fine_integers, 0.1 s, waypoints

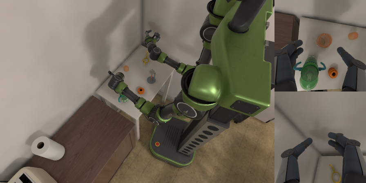R 472 -462 1137, 11 -98 -18, -93 -4 -38, 42, tips 0 -30 145, 12 29 146, -12 29 146. L 615 -18 973, 42 -19 -89, -20 -97 11, 93, tips 0 56 146, 12 -54 147, -12 -54 147. Camera 158 570 2048, 21 -46 -86, -92 -39 -2
47208,-46224,113722,12117,-16076,14454,4181,0,-3008,14536,1151,2883,14635,-1152,2883,14635,61505,-1789,97301,28955,-2624,6762,9278,0,5557,14569,1152,-5431,14663,-1151,-5430,14663

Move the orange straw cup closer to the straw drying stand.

50360,-45976,107722,15507,-13548,15066,4224,0,-3029,14540,1152,2915,14641,-1151,2915,14641,61102,-3915,95701,29607,-3852,7278,9306,0,5574,14539,1151,-5466,14659,-1151,-5466,14659
